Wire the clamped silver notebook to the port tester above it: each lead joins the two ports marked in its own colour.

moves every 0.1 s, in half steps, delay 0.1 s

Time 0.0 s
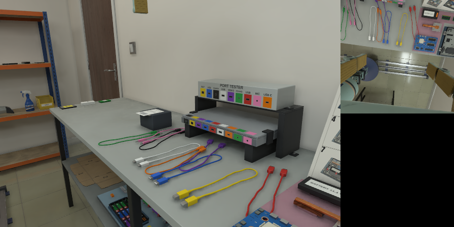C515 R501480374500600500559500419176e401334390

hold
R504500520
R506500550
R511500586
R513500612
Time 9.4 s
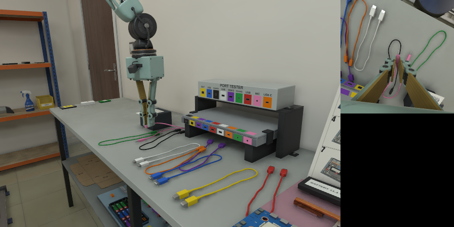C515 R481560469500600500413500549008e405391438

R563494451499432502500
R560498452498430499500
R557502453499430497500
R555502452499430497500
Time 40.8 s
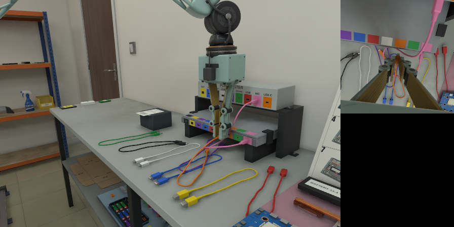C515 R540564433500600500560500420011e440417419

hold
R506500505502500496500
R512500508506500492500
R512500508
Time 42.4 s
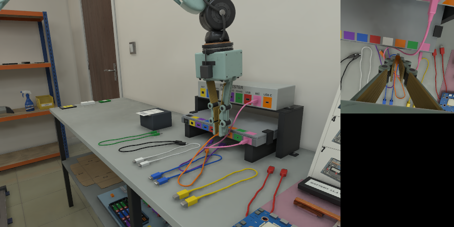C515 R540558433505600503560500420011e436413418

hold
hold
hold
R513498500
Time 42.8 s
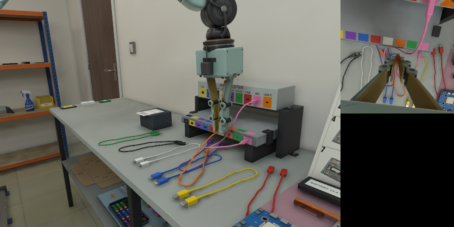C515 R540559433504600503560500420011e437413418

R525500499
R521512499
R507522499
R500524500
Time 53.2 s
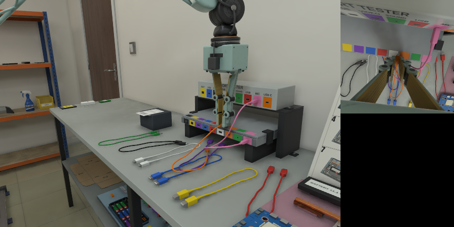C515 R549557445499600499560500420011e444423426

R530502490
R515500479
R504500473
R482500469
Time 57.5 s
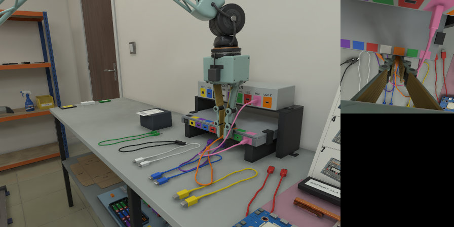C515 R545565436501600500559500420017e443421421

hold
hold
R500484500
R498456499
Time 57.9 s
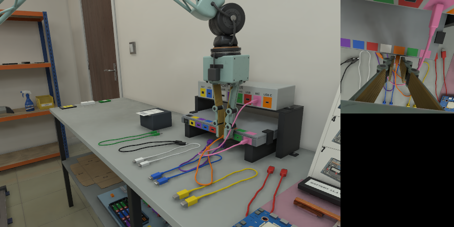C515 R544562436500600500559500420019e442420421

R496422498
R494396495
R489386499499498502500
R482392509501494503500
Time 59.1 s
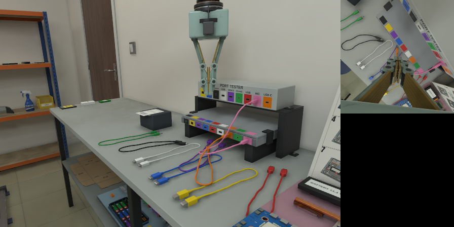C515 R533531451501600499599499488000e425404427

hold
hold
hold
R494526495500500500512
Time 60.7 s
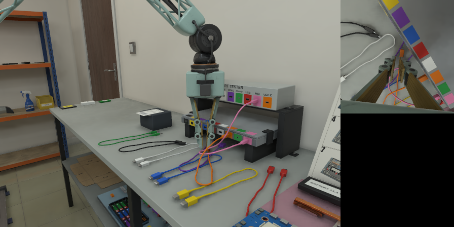C515 R531578444500600500599500489012e441419427

R511524492
R506516496
R503506499
R500506500500500500488
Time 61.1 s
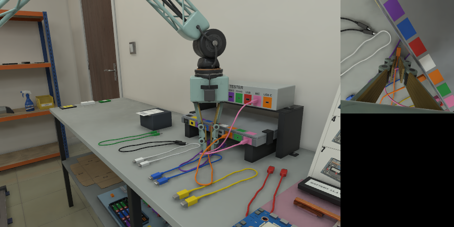C515 R532580443500600500599500489011e443421426

hold
R498506499
hold
hold
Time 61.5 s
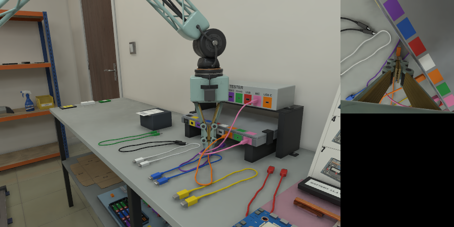C515 R532580443500600500599500489000e442421426

hold
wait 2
R499506502500500500510
R499506502500500500507
hold
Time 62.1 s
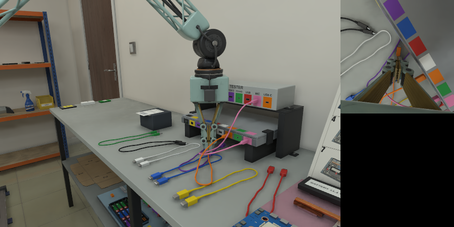C515 R532580443500600501599500489000e442421426

hold
hold
hold
hold
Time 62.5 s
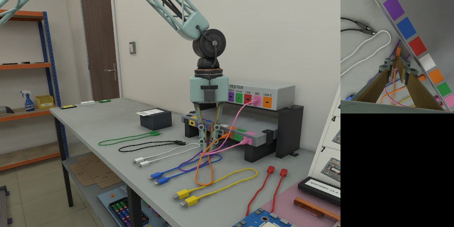C515 R532580443500600500599500489011e442421426

R499510502
hold
hold
R497504501
R497498501
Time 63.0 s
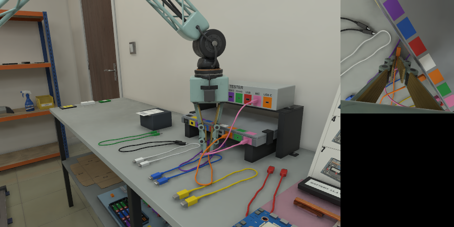C515 R532580443500600500599500489012e442421426

R497496501
hold
R500506500
R500514500
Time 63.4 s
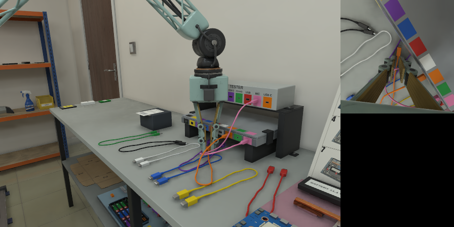C515 R532580443500600500599500489013e442421426

hold
hold
hold
hold
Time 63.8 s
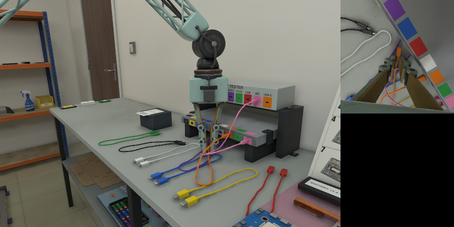C515 R532581443501600500599499489012e442421426

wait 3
R500500500
R498492499500502500500
R497492501500518500500
R495496502502532501500
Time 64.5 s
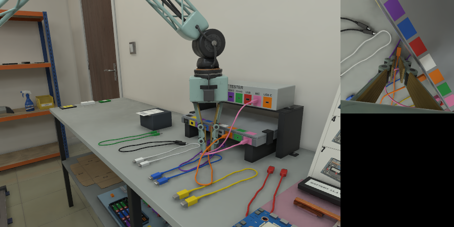C515 R532580443501600500599499487013e442420426

R497504501501522503500
R498506499
R499510502500500500500
R500510500
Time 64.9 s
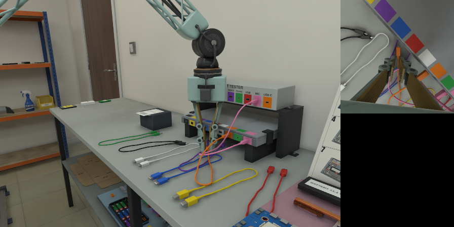C515 R531581443500600500597500474013e442421426

R500508500
hold
hold
hold
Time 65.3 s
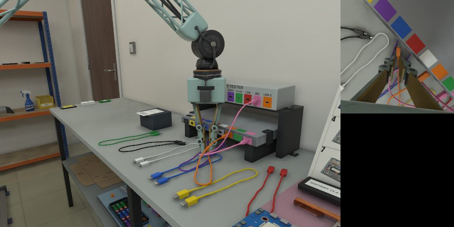C515 R531581443500600500597500474012e442421426

R500506500500500500487
hold
hold
hold
hold
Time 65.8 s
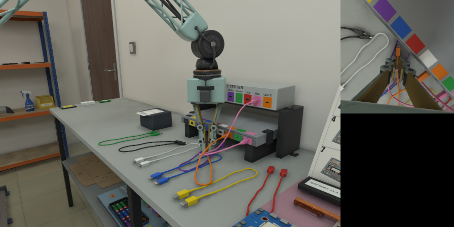C515 R531581443500600500597499474005e442421426

hold
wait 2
R491488496
R480472490
R462472479
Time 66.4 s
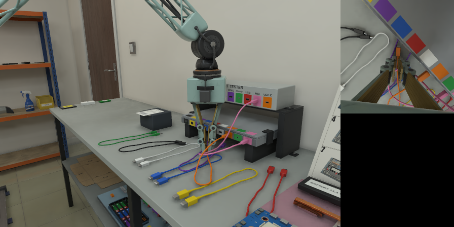C515 R529578442501600500597499474005e440418426

R443490467
R435500461
R435500461
R434500462
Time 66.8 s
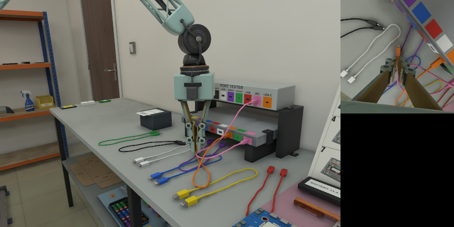C515 R518577435502600500597498474005e432409421

R437502464
R453514472
R470524483
R486520493
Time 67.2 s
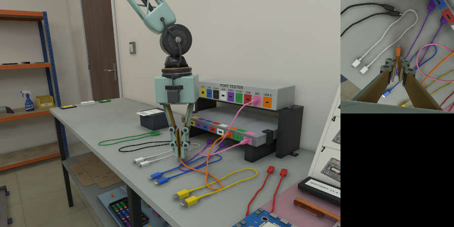C515 R506580428501600500597499474005e429405418

R495508497499500502510
R500500500
hold
hold
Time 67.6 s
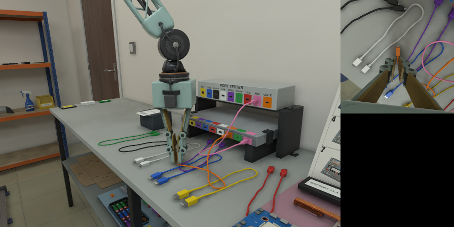C515 R505581428500600500597500474016e429406418

R500500500
R500486500
R503474504500498500505
R506482523500486500500
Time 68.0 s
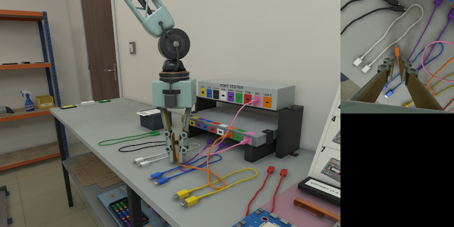C515 R505579428500600500597500474019e428404418

R510500538499474502500
R508506529499480502500
R502500510
hold
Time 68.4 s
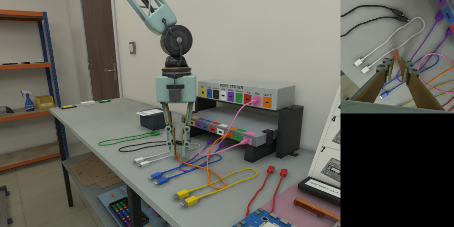C515 R506578433499600499599500487021e428406421

hold
hold
hold
R500500504500472500500
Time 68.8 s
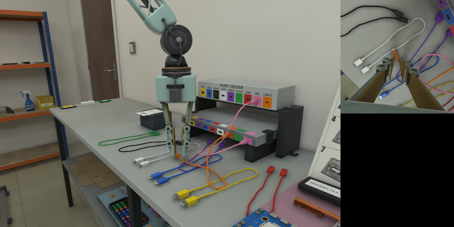C515 R506577433500600500599500487021e428405421

R498500508500442500500
R497500510500432500500
R498502508500438500500
R500508504500462500500
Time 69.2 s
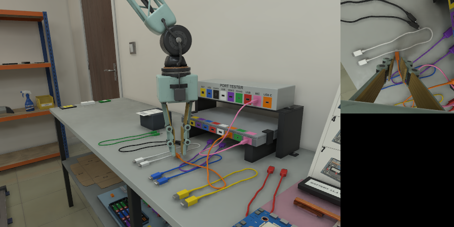C515 R506578435500600500595500532021e428405422

R501516503
R500520500
R500518500
hold
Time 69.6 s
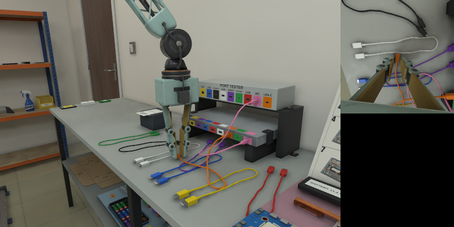C515 R506581436500600499593500538021e430407423

R500502500501500498479
hold
hold
hold
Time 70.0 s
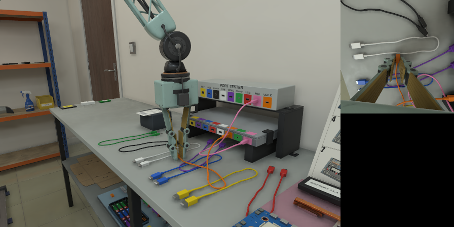C515 R506582436500600500593500538012e430407423

hold
hold
R500472500
R500440500
R500406500499506502500
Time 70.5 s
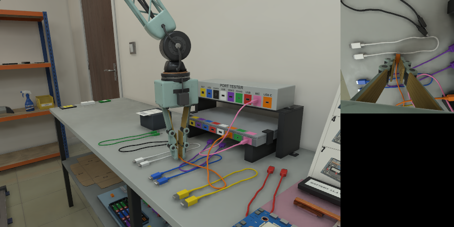C515 R506575436501600500593499538011e426404422

R503392499501512503500
R503378499501526503500
R509374500499542502500
R519378498499552502500
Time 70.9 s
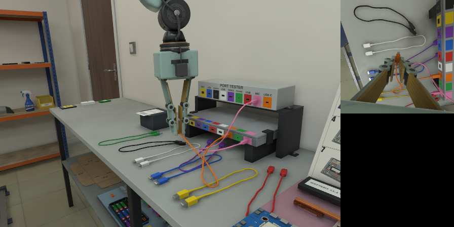C515 R507549436501600500598499519011e414393420

R536388496501556503500
R571422493501558503500
R606460490499560502500
R626492489499560502500
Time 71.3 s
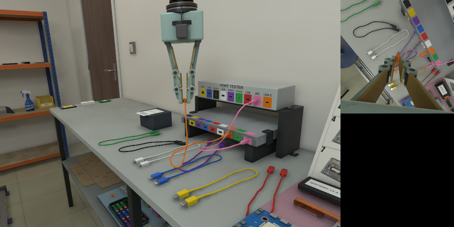C515 R521531434499600500597501475011e417395418

R629500488501560498500
R631506489500558496500
R629506488498556495500
R626508489498550495500
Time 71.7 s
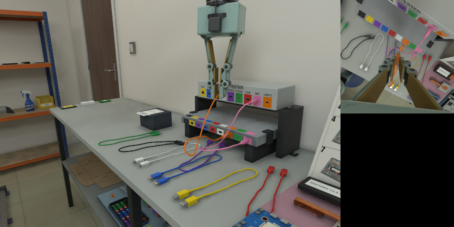C515 R545531432498600500580502440011e438415418

R613512489498542495500
R581526494501530494500
R547538499501516494500
R529532505
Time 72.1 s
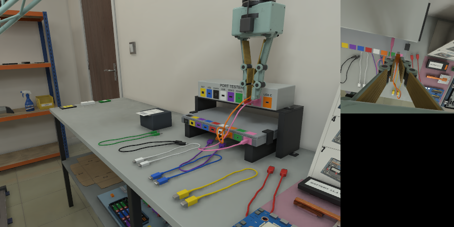C515 R566534430498600500561502421011e452432418

R521522511500502496500
R512512508
hold
hold
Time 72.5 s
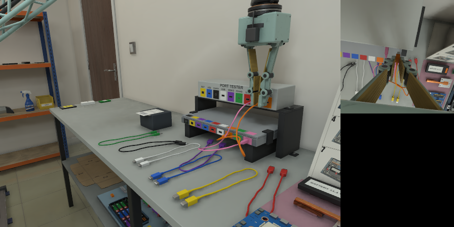C515 R570538432500600500560500420011e454435419

R500500500
hold
R502500501
R507500504
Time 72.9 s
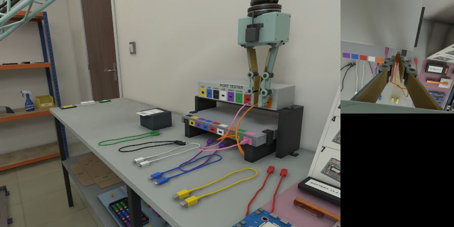C515 R570538432500600500560500420011e454434418

R512500508
R512500508
R510500507
R508500506
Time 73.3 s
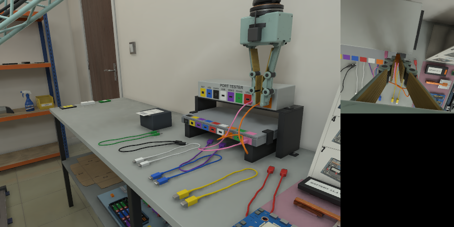C515 R572538433500600500560500420011e456438419

R508500506
R512500508
R513500511
R514500512
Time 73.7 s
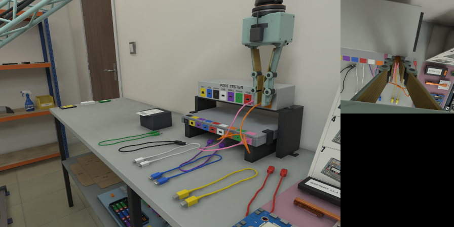C515 R573538434499600500560501420011e458441420

R518500513
hold
hold
R504500502
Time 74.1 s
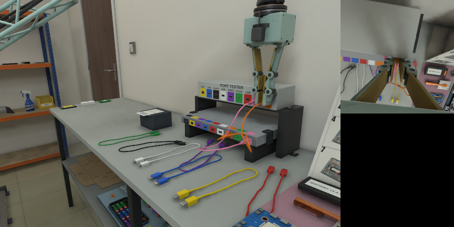C515 R574538435499600500560501420011e459443421

R498500499
R496498498
hold
R496498500499500502500
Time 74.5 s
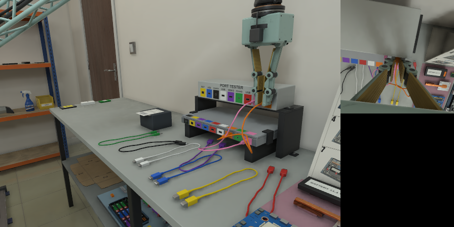C515 R574538435500600500560500420011e457440420

hold
R496498500500500500510
R496498498501500503507
hold
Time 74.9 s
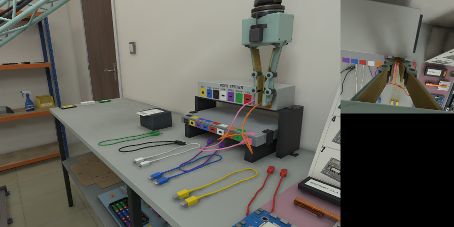C515 R573538434500600500559500420022e457440420

hold
R498496499
R492474494
R479452492500498500481
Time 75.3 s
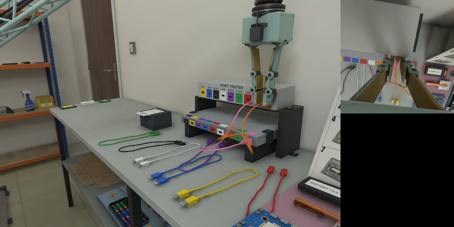C515 R573536434500600500559500420019e456439420

R447460507500490500500
R418484530500482500500
R401496551498472499500
R393498567497460501500
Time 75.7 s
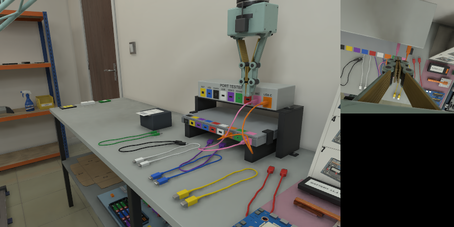C515 R554531441501600500573499431000e442420422

R395500573499456502500
R405502569501460503500
R423500556500472504500
R447502538500484504500
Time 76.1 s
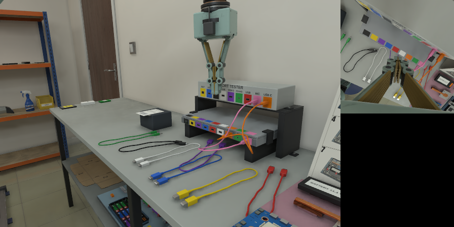C515 R535531455502600499588498452000e427405429

R471502521
R489500508
hold
hold
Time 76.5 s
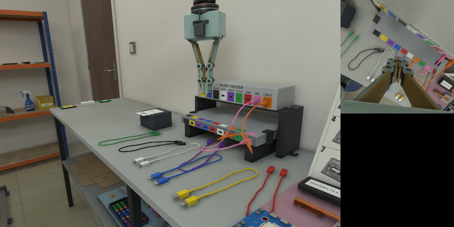C515 R532532457501600500588499453000e425404430

R500500496501500503513
R490510479
R481526462
R479560461
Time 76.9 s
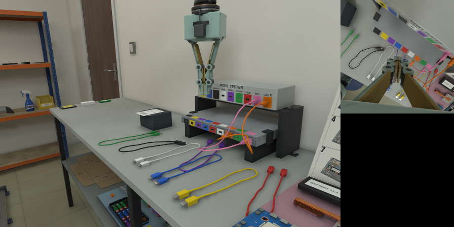C515 R530534452500600500589500454008e425403428

R487592473500502500500
R495614488500504500500
R497618496
R500618500
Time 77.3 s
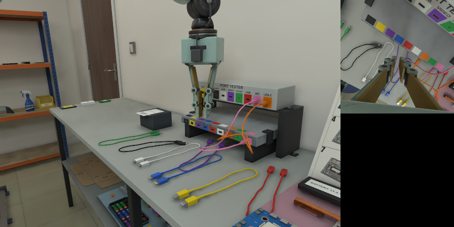C515 R528557449499600500588501452013e431409427

R500610500498502499500
R500590500
R499568502
R500546500
